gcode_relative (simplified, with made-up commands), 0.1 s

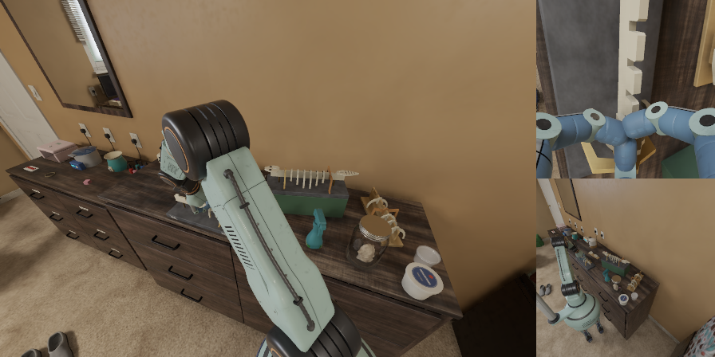R 474 -291 1016, 0 -40 -92, -38 -85 37, 1, tips 0 -7 130, 10 0 131, -8 5 132. Base. Head -64 36. Camera 7 132 1580, 36 -73 -59, -90 -44 0

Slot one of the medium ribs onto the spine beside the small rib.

G91 G1 X0.0 Y0.0 Z0.0 A0.0 B0.0 C0.0 S13.5
M100 (thumb) 0.0 -4.2 2.0
M100 (index) 6.0 2.9 1.9
M100 (middle) -5.0 2.9 2.0
